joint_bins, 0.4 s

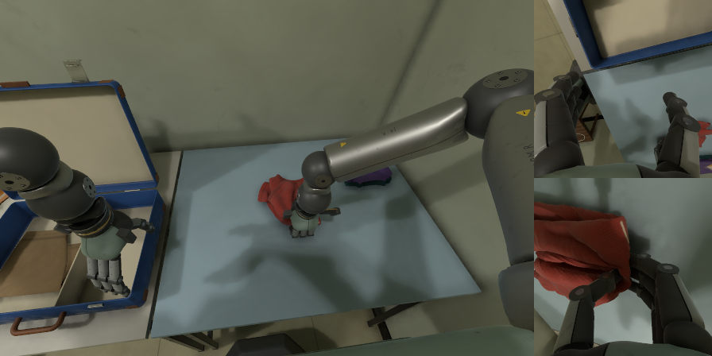R joints 98 30 -126 117 -57 -22 -8, 480 -151 796, 26 -1 -97, -97 0 -26, 4, tips 0 -9 143, 23 10 146, 0 13 147, -23 9 145. L joints 120 58 -121 138 -75 6 -31, 369 265 931, 0 0 -100, 95 -30 0, 122, tips 0 71 145, 23 -69 147, 0 -69 147, -23 -69 147. Torso joints 708. Base. Head -7 49. Camera 132 -9 1431, 65 -8 -75, -12 -99 0

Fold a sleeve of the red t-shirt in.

128 129 130 122 126 145 123 34 128 126 128 128 129 128 128 130 128 128 129 128 128 128 128 128 128 128 128 248 128 128 128 128 128 128 128 128 128 128 128 128 128 128 128 128 128 128
